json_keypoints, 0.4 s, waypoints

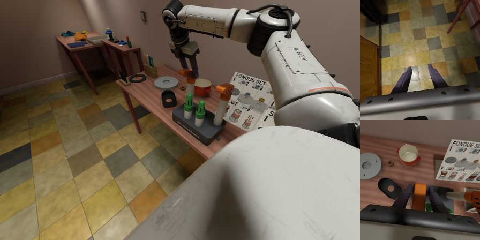R 544 -506 275, 1 -43 -90, -100 -2 0, 55. L 480 340 327, 42 1 -91, 2 -100 0, 55. Base. Head -42 45. Camera 130 -54 546, 53 -47 -71, -67 -74 0
{"right": {"points": [543.2, -454.5, 383.2, 581.7, -505.0, 274.6, 506.7, -506.8, 274.8]}, "left": {"points": [428.9, 339.2, 435.9, 480.2, 302.6, 327.1, 479.0, 377.6, 327.2]}, "base": [0.0, 0.0, 0.000], "head": [-0.732, 0.786]}

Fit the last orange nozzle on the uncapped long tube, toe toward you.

{"right": {"points": [541.9, -455.0, 428.0, 580.4, -505.5, 319.5, 505.3, -507.3, 319.6]}, "left": {"points": [428.9, 339.1, 435.8, 480.2, 302.5, 326.9, 479.0, 377.6, 327.0]}, "base": [-0.1, 0.0, 0.000], "head": [-0.729, 0.786]}
